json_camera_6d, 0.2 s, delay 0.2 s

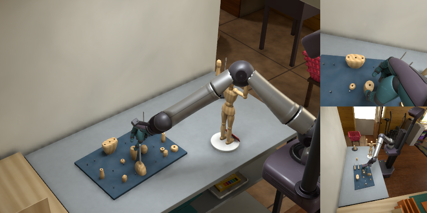R -110 158 2119, -35 81 47, -33 -58 75, 24, tips 15 20 124, 15 74 125, 6 43 74, -9 40 66, -21 39 60. Base. Camera 1517, 0 -79 -61
{"arm": {"position": [-0.110, 0.158, 2.119], "rotation": [-0.874, -0.108, -0.473, -0.332, -0.578, 0.745], "gripper": 0.024, "thumb": [0.015, 0.020, 0.124], "index": [0.015, 0.074, 0.125], "middle": [0.006, 0.043, 0.074], "ring": [-0.009, 0.040, 0.066], "little": [-0.021, 0.039, 0.060]}, "base": [0.000, 0.000, 0.000]}

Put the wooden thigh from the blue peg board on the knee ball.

{"arm": {"position": [-0.111, 0.180, 2.136], "rotation": [-0.873, -0.111, -0.475, -0.333, -0.576, 0.747], "gripper": 0.024, "thumb": [0.015, 0.020, 0.124], "index": [0.015, 0.073, 0.125], "middle": [0.006, 0.043, 0.074], "ring": [-0.009, 0.040, 0.066], "little": [-0.021, 0.039, 0.060]}, "base": [0.000, 0.000, 0.000]}
